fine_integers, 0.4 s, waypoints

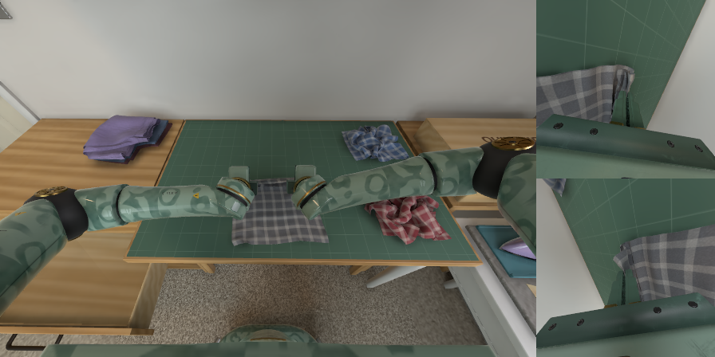R 532 -93 841, 73 0 -68, -68 0 -73, 2. L 529 72 840, 73 -1 -68, 68 0 73, 2. Base. Head 0 52. Camera 159 0 1323, 62 0 -78, 0 -100 0
53227,-9270,84125,-17296,17368,-7551,236,52856,7177,84011,17422,17275,7434,210,0,0,0,17,9006

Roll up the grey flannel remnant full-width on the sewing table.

51365,-9337,83099,-16581,16657,-8400,483,50944,7184,82968,16734,16516,8273,250,-10,1,0,17,9019
